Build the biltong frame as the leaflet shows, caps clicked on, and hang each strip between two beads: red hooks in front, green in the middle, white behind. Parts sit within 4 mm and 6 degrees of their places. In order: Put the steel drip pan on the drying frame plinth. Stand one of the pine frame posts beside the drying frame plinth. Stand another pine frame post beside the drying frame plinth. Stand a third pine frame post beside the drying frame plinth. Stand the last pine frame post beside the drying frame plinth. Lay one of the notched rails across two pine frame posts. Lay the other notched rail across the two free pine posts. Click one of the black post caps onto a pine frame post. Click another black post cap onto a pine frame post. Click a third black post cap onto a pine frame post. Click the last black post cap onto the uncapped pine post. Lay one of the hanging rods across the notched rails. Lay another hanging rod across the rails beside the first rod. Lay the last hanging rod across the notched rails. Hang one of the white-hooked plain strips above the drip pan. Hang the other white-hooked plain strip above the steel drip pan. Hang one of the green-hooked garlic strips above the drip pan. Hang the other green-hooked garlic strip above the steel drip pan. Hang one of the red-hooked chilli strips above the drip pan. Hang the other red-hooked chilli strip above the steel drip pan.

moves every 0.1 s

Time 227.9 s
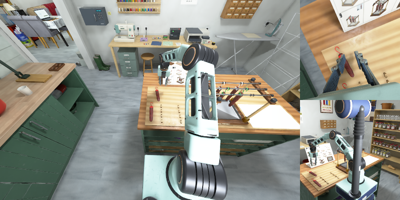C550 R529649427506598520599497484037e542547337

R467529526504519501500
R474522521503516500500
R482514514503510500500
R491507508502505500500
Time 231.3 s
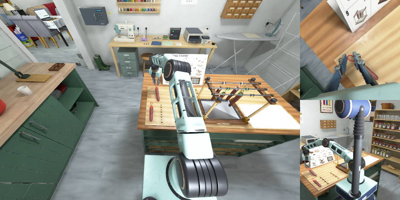C550 R514656437510598519589500455025e529562343

R492461482493500503500
R489463478492500504500
R487467474492500504500e506480492
R486469472492500504494
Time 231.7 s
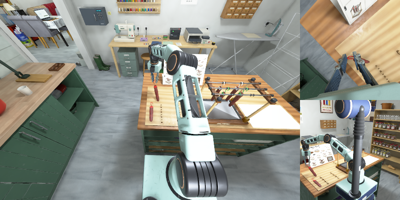C550 R509640427504600509589500455025e531552339

R488468474492501504500
R492467476493501503490
R504466480495502502500
R518465484496503501490
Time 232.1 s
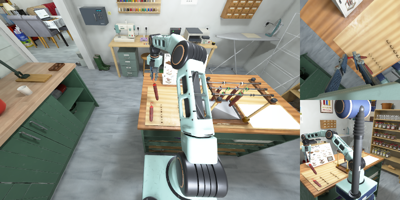C550 R508625417500600501588500453023e533542334

R533464485497505500500
R542466485498506500500
R548466485498507499500
R550466485498507499500
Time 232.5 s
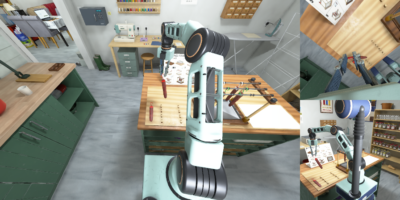C550 R527609411501600498583499445023e541532327

R550466485498508499500
R549466484498509498500e519487485
R549465483498509498500
R549465483499510498500
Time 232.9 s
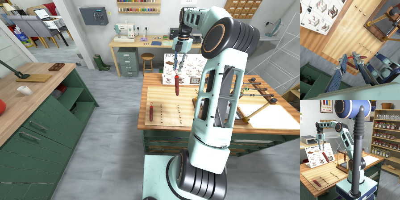C550 R549594403502600496575496434023e550525319

R548465482499511497500
R549465481500512496500
R548465481501513496500
R548466480501514496500
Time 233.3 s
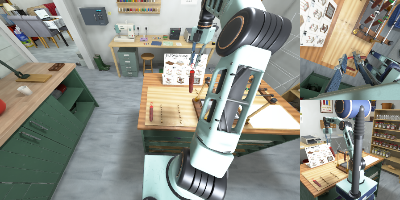C550 R571579395506600497561494421023e554520312

R548466478502515495500
R548468477504516495500
R548470476507518494500
R550472475509519493500
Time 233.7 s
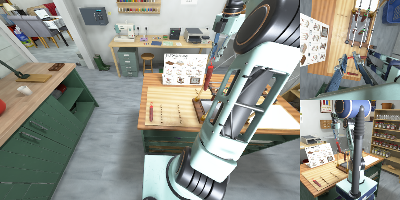C550 R592565385514599503538498408023e557514303

R551475473511519493500
R551480471514519493500
R551486470517519492500
R551491470519519493500
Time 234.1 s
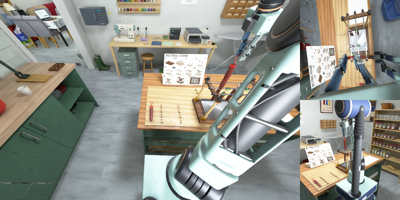C550 R615557373527594520510518402023e555505286

R546497473518516494500
R540501477516513495500
R528502484512509496500
R516502491508505498500
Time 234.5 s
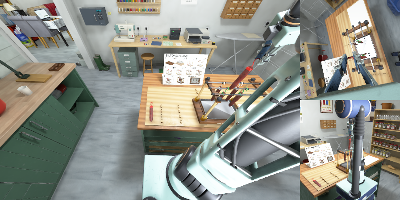C550 R631557364537586535495539408023e549501273

R507501497503502499500
hold
hold
hold
hold
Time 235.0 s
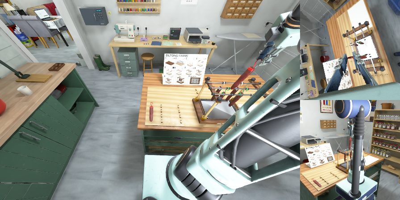C550 R632558363538585535494540409023e549501272

hold
hold
R500501500500501498500
R499501500500502496500
R498502501499504493500
